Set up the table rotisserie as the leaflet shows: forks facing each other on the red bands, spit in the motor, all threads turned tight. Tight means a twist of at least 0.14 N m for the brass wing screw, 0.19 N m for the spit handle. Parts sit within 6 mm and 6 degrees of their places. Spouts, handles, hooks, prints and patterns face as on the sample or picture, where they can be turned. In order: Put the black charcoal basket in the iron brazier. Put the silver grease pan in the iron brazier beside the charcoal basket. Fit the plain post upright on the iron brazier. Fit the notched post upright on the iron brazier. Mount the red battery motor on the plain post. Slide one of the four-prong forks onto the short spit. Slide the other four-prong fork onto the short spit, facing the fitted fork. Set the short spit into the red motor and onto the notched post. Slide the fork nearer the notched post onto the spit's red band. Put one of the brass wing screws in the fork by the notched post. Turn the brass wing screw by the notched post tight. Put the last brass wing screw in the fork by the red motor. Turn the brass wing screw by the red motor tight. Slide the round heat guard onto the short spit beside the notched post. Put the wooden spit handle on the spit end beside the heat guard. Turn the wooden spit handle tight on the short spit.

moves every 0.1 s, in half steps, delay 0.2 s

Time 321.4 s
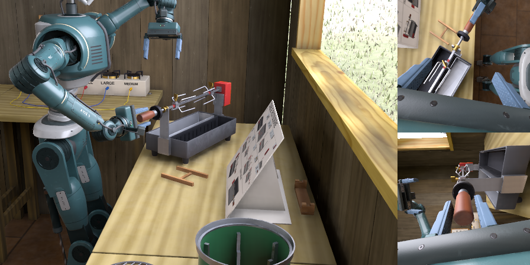C518 R459623680553501585517598489039e386572598 L466580721494587452403506523110e452530821

R500500500442498407500
R500500500442500407500
R500500500442500409500
R500500500446498415500
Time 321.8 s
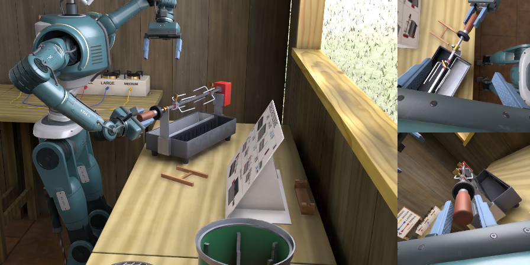C518 R459623680553500585575546453039e386572598 L466580721494587452403506523110e452530821

R500500500465498445500
hold
hold
hold
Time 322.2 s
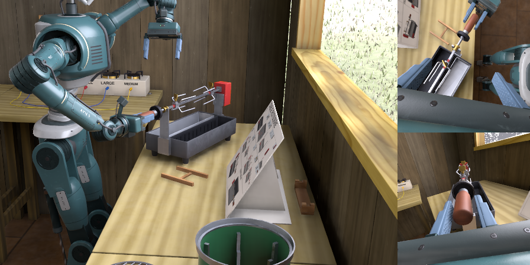C518 R459623680553500585584490447039e386572598 L466580721494587452403506523110e452530821

R500500500500500500461
hold
hold
hold
hold
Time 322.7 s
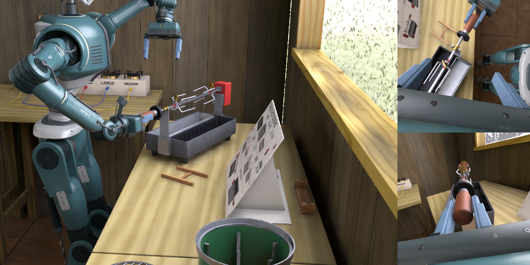C518 R459623680553500585584489447028e386572598 L466580721494587452403506523110e452530821

hold
R500500500523500537500
R500500500546502573500
R500500500556502591500
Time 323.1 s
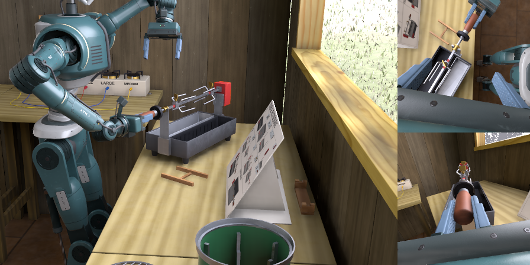C518 R459623680553500585584489447027e386572598 L466580721494587452403506523110e452530821

R500500500558502591500
R500500500558502591500
R500500498558502593500
R502500498556502593500
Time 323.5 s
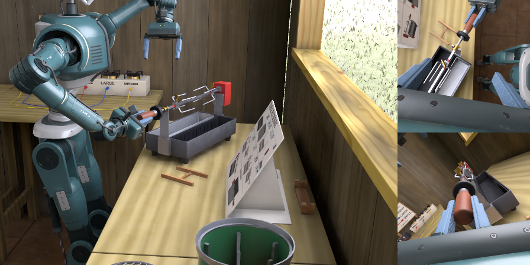C518 R459623680553500585570556456027e386572598 L466580721494587452403506523110e452530821

R502500500556502591500
R500500500556502593500
R500500500556502593500
R502500498556502593500
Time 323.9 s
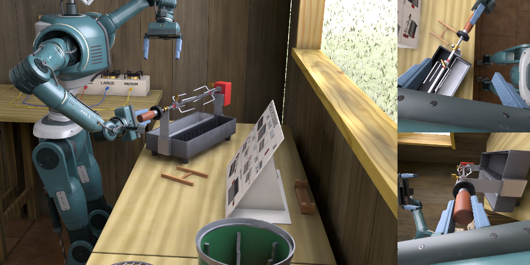C518 R459623680553499585516598490027e386573598 L466580721494587452403506523110e452530821

R502502498556502593500
R500502500554502593500
R500502500554502593500
R500502498556500593500
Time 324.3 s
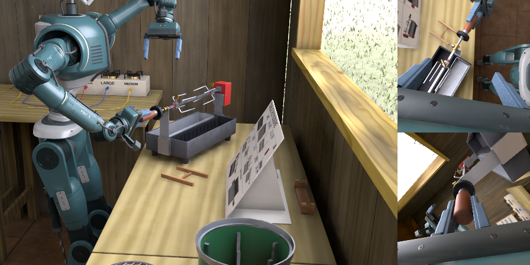C518 R459623680553499585452582531027e387573598 L466580721494587452403506523110e452530821

R500502498556500593500
R500502500556500593500
R500502500556500593500
R500502500556500593500
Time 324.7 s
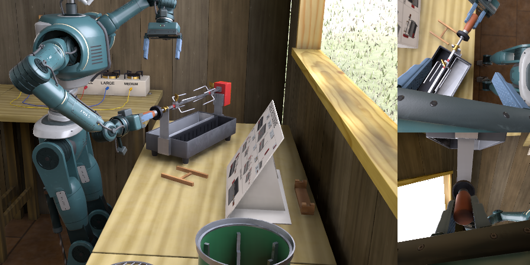C518 R459623680553499585417518553027e386573598 L466580721494587452403506523110e452530821

R500502500556500593500
R500502500556500593500
R500502500556500593500
R498502500554500591500
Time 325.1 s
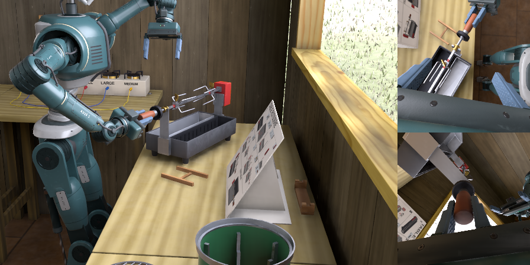C518 R459623680554499584431442543027e387573598 L466580721494587452403506523110e452530821

R498502500556498591500
R500502500556498593500
R500500500556498593500
R498500500556500593500
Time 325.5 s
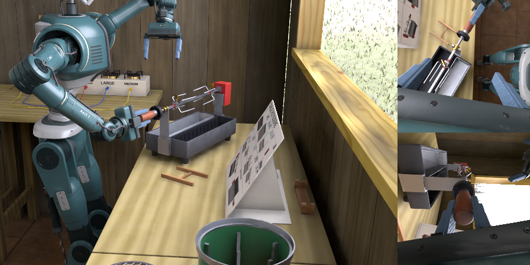C518 R459623680554499584485401508027e387572598 L466580721494587452403506523110e452530821

R498500500556500593500
R500500500556500591500
R500500500552500585500
R500500500533500555500
